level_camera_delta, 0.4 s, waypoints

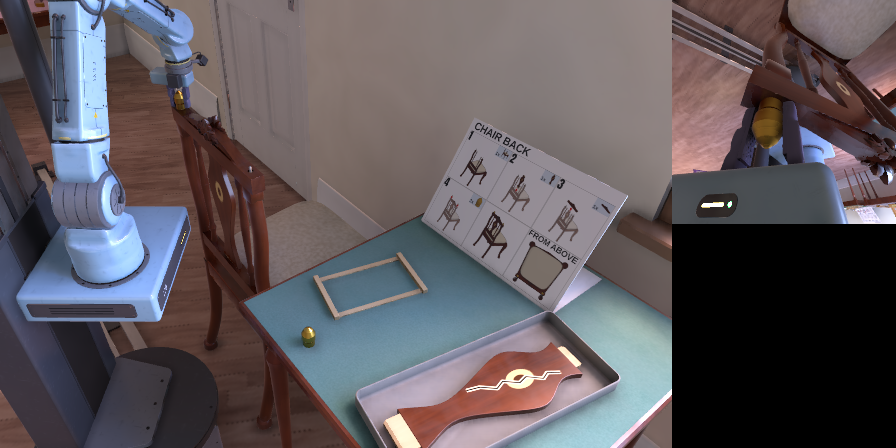R -404 663 1355, 0 100 -1, 97 0 -24, 28. Base. Camera 1645, 0 62 78, 100 0 0

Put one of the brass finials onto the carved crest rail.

R501502496500528499472 B500500500
